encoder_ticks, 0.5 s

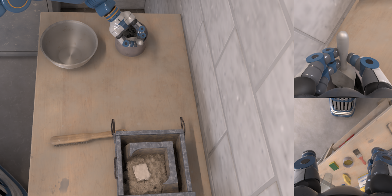R joints -25 35 8 94 -24 64 -45, 447 25 1197, 0 0 -100, 0 100 0, 115, tips 0 -72 116, 15 70 117, -15 70 117. L joints 87 62 27 41 34 44 -39, 331 818 1014, 78 20 -59, -11 -89 -44, 11, tips 0 18 116, 16 -16 117, -15 -15 117. Torso joints 316. Camera 851 60 2134, -25 45 -86, 76 64 12
1763,2451,2134,3114,1777,2778,1531,115,0,-72,116,15,70,117,-15,70,117,3034,2758,2353,2518,2440,2553,1603,11,0,18,116,16,-16,117,-15,-15,117,316

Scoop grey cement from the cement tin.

1762,2452,2134,3113,1777,2779,1532,115,0,-72,116,15,70,117,-15,70,117,3028,2760,2341,2510,2432,2545,1610,0,1,4,107,14,-1,107,-16,-6,112,316
